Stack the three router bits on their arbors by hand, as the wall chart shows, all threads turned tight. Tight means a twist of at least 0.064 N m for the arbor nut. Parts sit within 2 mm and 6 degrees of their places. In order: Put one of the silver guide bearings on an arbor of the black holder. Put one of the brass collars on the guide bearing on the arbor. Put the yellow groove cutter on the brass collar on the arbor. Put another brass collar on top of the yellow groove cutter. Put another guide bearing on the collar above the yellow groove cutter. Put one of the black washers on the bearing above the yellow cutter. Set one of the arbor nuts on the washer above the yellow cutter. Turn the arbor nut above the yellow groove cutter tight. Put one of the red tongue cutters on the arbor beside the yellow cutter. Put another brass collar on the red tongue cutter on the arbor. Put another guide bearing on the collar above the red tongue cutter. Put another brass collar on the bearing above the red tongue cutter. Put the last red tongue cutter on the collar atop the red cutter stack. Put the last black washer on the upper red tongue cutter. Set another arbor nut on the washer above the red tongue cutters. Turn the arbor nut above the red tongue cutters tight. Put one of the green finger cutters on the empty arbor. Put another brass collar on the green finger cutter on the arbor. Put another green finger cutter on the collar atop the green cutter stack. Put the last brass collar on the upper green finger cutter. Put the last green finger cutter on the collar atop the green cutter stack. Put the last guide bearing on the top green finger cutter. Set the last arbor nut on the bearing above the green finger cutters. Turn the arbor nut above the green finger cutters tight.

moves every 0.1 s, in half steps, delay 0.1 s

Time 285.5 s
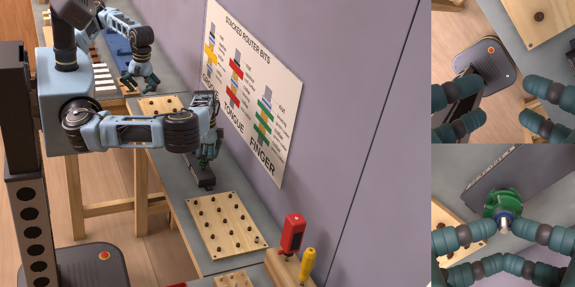C535 R517738574516599495530500596011t519488608i519514609m481505608r481495608e492667504 L449717642497600501598503479031t519523609i519476609m481477609r481523609e400668698

Rt500497500i500504500m500503500r500497500
R497490499t500494500i500506500m500505499r500495499
R499482498t500496500i500504500m500510500r500491500
R500470496i500501500m500509501r500491501
R503462489500498500500i500499500m500507501
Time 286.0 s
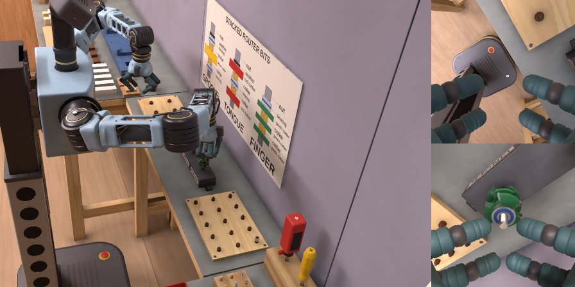C535 R517735574516599495530500595020t519483609i519519609m481514608r481486608e492666503 L449717642497600501598503479031t519523609i519476609m481477609r481523609e400668698

R508460480500496500500
R520474460501490502500
R532494441501484502500
R547514417501478502500
R556524399499474503500e476520431
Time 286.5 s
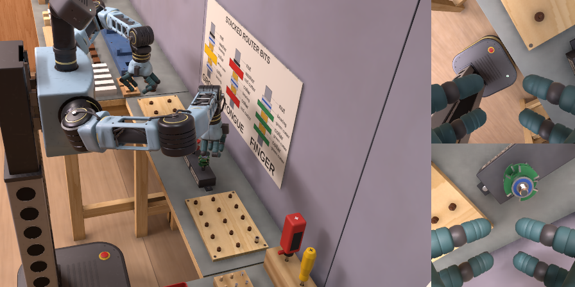C535 R522731565515599497522499598019t519483609i519518609m481517609r481483609e489666495 L449717642497600501598503479031t519523609i519476609m481477609r481523609e400668698

R564530384499470503500e469522426
R570530374499468503500e465522428
R572532369500466504500
R574534368500466504500
R574534368499464503500
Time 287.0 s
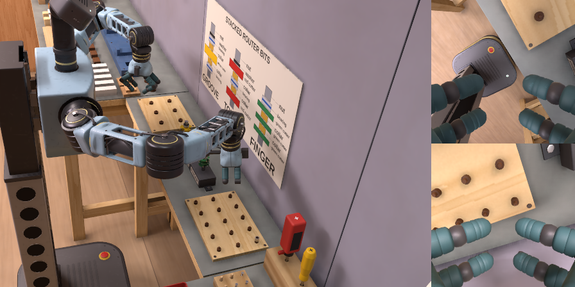C535 R537738539512599501498499600019t519483609i519518609m481517609r481483609e482671480 L449717642497600501598503479031t519523609i519476609m481477609r481523609e400668698

R572532369498466501500
R571532371496466502500
R567530376496468502500e501516497
R560528390496470502500e505510506
R550524409498476501500
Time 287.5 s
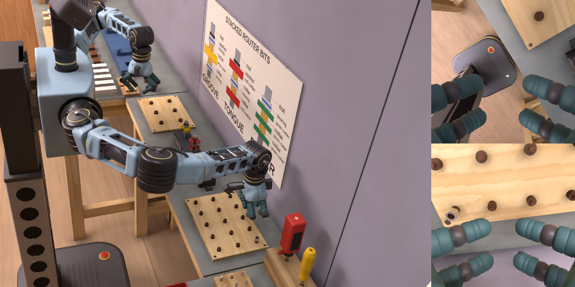C535 R552745512509600503473499596019t519483609i519518609m481517609r481483609e480676476 L449717642497600501598503479031t519523609i519476609m481477609r481523609e400668698

R536526434498482501500
R524526459497488499500
R511520478
hold
hold
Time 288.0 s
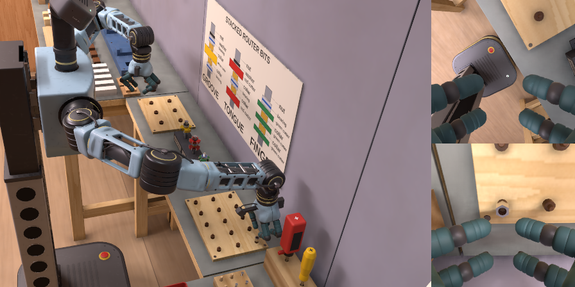C535 R557750503508600503465500594019t519483609i519518609m481517609r481483609e482678478 L449717642497600501598503479031t519523609i519476609m481477609r481523609e400668698

hold
R498498501500500500500
hold
R498504501t500501500i500498499m500498499r500502499
R498516501t500505498i500492496m500492496r500508496
R498524501t500502499i500497498m500497498r500503498
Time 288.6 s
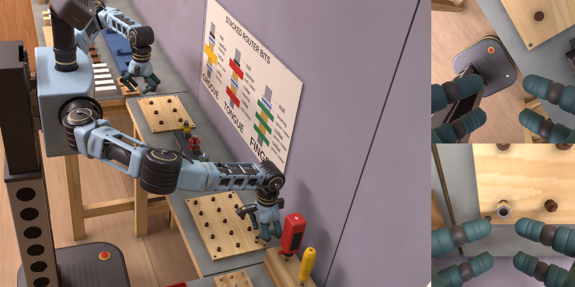C535 R558751503508600503465500594015t519484608i519516608m481515608r481485608e482679478 L449717642497600501598503479031t519523609i519476609m481477609r481523609e400668698

R498526501t500506497i500491495m500491495r500509495
R498520501t500499502i500502503m500503503r500497503
Rm500503503
hold
hold
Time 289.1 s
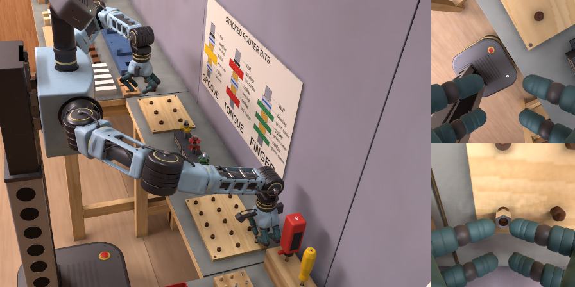C535 R558755503508600503465500594013t519485609i519514609m481514609r481485609e482680479 L449717642497600501598503479031t519523609i519476609m481477609r481523609e400668698

Ri500501500
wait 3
R496498502
hold
hold
R498498501
hold
Rt500505500i500495500m500495500r500505500
hold
Rt500505500i500495500m500495500r500505500
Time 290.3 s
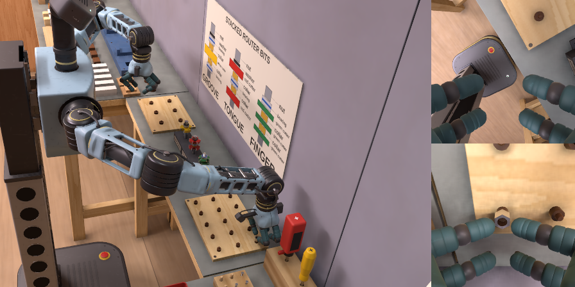C535 R558755503508600503465500594008t519488609i519512609m481512609r481488609e482680479 L449717642497600501598503479031t519523609i519476609m481477609r481523609e400668698

Rt500505500i500495500m500495500r500505500
Rt500505500i500495500m500495500r500505500
Rt500501500i500499500m500495500r500505500
Rt500502498i500498498m500500499r500501499
Rt500503497i500495496m500498498r500502497
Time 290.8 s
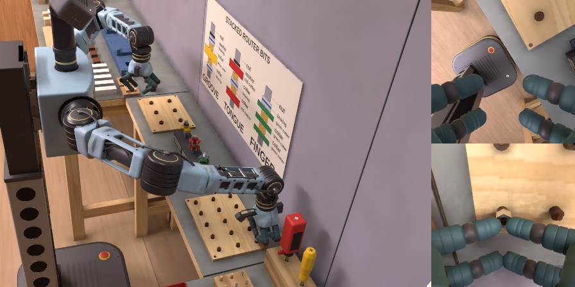C535 R558755503508600503465500594003t519491610i519510610m481507609r481493610e482680479 L449717642497600501598503479031t519523609i519476609m481477609r481523609e400668698

Rm500498497r500503496
Rt500504497r500503497
hold
Rm500498499
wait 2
R498490501
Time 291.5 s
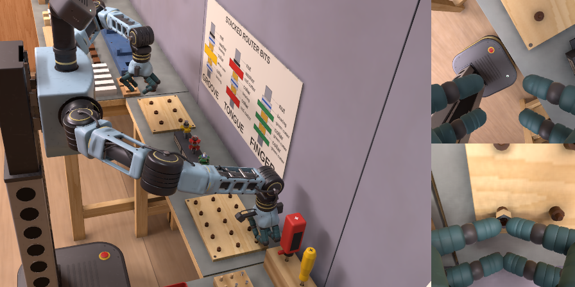C535 R558755503508600503465500594003t519491610i519510610m481506608r481494608e482680479 L449717642497600501598503479031t519523609i519476609m481477609r481523609e400668698

R496482505500498500500
R489468514500490500500
R481458532500478500500
R465458559500456500500
R450462586500436500500e495482496
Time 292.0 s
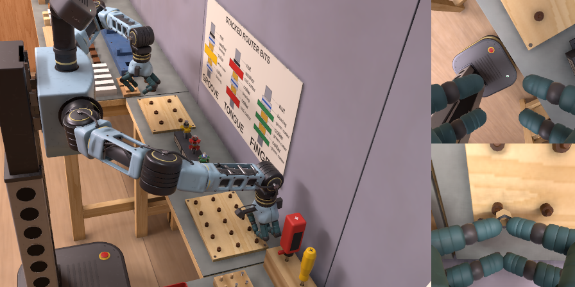C535 R556750506508600504458500591003t519491609i519511610m481506608r481494608e481678477 L449717642497600501598503479031t519523609i519476609m481477609r481523609e400668698

R434464613500416500500e497480499
R421462631500402500500e504480507
R412460640501392502500e511482517
R406460641501388502500t500503499i500494496e518484527
R405460639501386502500e522482534
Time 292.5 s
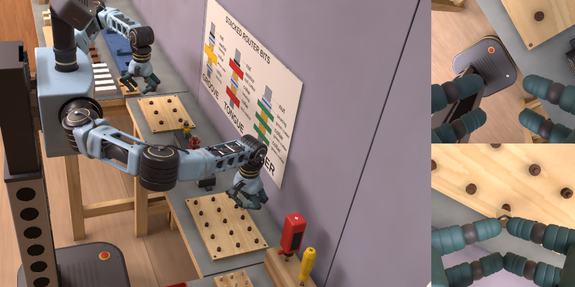C535 R541742531505600507411501546003t519491609i519511610m481506608r481494608e482674478 L449717642497600501598503479031t519523609i519476609m481477609r481523609e400668698

R404460637501386502500e528482546
R405460634501386502500e534484557
R406460632501388502500e535480568
R410464623501392502500
R415466611501400502500
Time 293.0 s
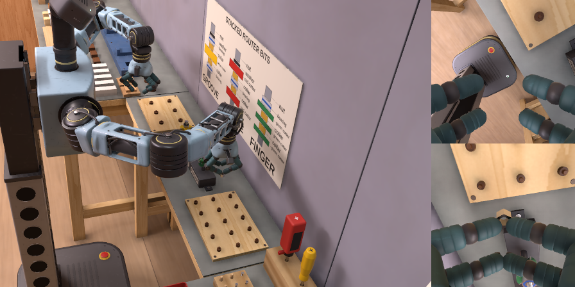C535 R521734560498600507406500465003t519491610i519510610m481506608r481494608e488670490 L449717642497600501598503479031t519523609i519476609m481477609r481523609e400668698

R427470594501414502500
R440480576501428502500
R458494553503448501500
R473508534503466501500e509500531
R486510516
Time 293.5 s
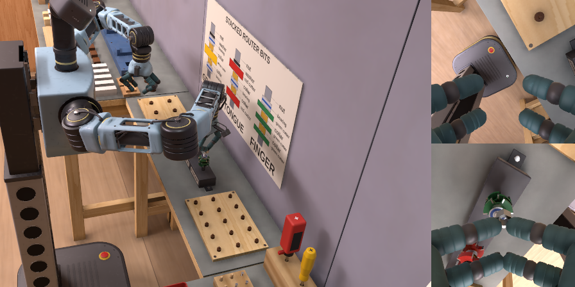C535 R508729578493600505440500420003t519491610i519510610m481506608r481494608e492669502 L449717642497600501598503479031t519523609i519476609m481477609r481523609e400668698

R494508505
hold
hold
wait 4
R500500496
hold
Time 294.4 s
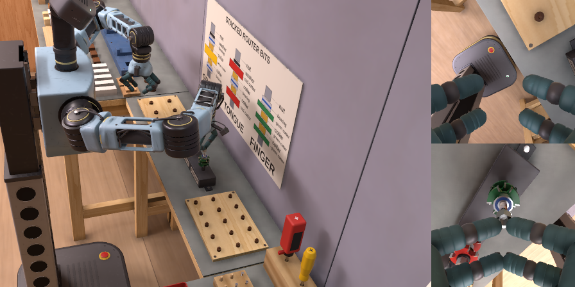C535 R507731579493600505443500418003t519491610i519510610m481506608r481494608e492669502 L449717642497600501598503479031t519523609i519476609m481477609r481523609e400668698

hold
hold
R497498499
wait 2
R500504500497500504500
R500508500494500505500
R500512500i500493495
